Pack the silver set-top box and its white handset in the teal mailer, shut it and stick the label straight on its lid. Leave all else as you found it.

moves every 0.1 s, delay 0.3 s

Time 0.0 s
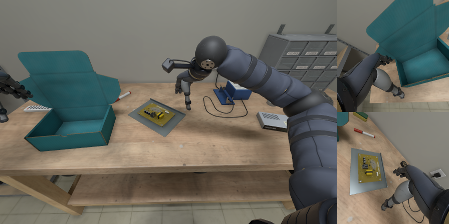C540 R513569355500600500474500596096t515488623i521606624m504606625r487607622l472604602e593552318 L385555327500600500526500404096t515512623i521394624m504394625r487393622l472396602e362553244

hold
Rt500499499i500502499
Rt500492497i500509496m500505498r500503499
Rt499485492i500515492m500510494r500508495l499505497
Rt501480487i500521486m500518487r500517489l499511492
Rt502483486i500518485m500518486r500518487l498518484
Rt500490491i500511489m500513490r500512491l499513487
Rm500507494r500507494
Rt499499498i500502498r500505496l499505494
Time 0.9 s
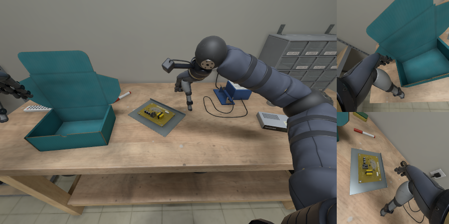C540 R513569355500600500474500596096t515472614i521622616m504620616r487619614l471612597e593552318 L385555327500600500526500404096t515512623i521394624m504394625r487393622l472396602e362553244

Rt500501501i500499501m500499501r500501499l500502498
R505500500500501500500t500508507i500490508m500490509r500489509l502494507
R513501500t500512510i500488510m500489510l502491510
R526503499500503500500t500512508i500488509m500488509r500488509l502490510
R539504499500505500500t500509505i500492506m500494504l501495504
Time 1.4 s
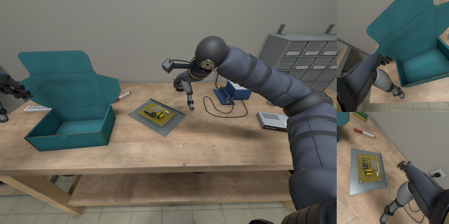C540 R513569355500600500474500596096t515464607i521629607m504630608r487630606l469625584e593552318 L385555327500600500526500404096t515512623i521394624m504394625r487393622l472396602e362553244

R549504500500506500500i500494504m500494504r500495503l500495504
R553504500500506500500t500503502m500496503l500496503
R554504499500506500500t500503502
R554505499500506500500t500500501i500497501m500498500
R555505499500507500500t500505501i500493503m500496501
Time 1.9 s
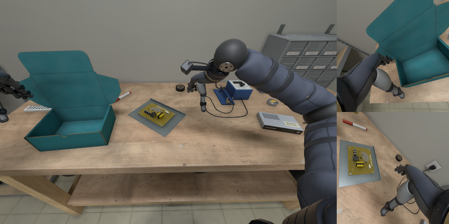C540 R529571354500600500480500598096t515479618i521614620m504616620r487615617l472613596e606554309 L385555327500600500526500404096t515512623i521394624m504394625r487393622l472396602e362553244

R555504499500507500500t500499500i501500500m500499500
R555504500500506500500t500501500i500502499m500501500
R554504500500506499500t500498499
R554505500500506499500
R554505500500506500500
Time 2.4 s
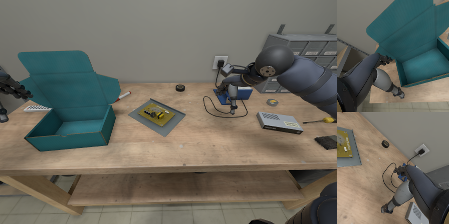C540 R558574353500600500492500600096t515483620i521608622m504610623r487613618l472610598e623554286 L385555327500600500526500404096t515512623i521394624m504394625r487393622l472396602e362553244

R555505499500507500500e509496466
R555505499500507500500
R554506500500507500500
R554507500500508500500
R552507499500509500500
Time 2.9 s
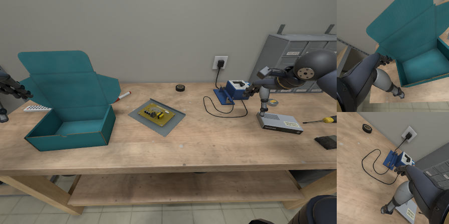C540 R591576353500600500505500600096t515481619i521612621m504612622r487613618l472610598e631550260 L385555327500600500526500404096t515512623i521394624m504394625r487393622l472396602e362553244

R550508499500510499500
R540508500500508499500
R528506500500506499500
R515503500500504500500
R505501500
